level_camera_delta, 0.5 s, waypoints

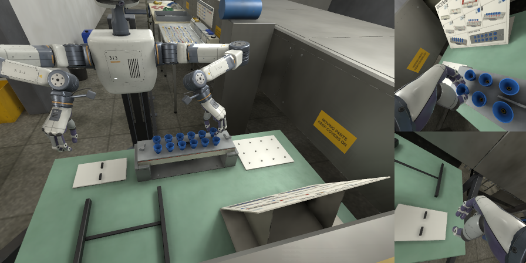R -438 525 510, 0 100 1, -15 1 -99, 26, tips 15 27 125, 24 67 125, 6 68 125, -10 40 66, -21 39 60. L 95 537 636, 0 100 0, -90 0 44, 21, tips 16 -29 124, 25 -65 125, 6 -66 125, -10 -43 56, -22 -42 51. Base. Camera 690, 3 65 76, 100 -5 0

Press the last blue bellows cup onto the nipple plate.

R500500500500500500501t500499499i500500500m499500500r500501500l500500500 L500507500500500500485t503465483i497517494m499518492r500501500l501501501 B500500500
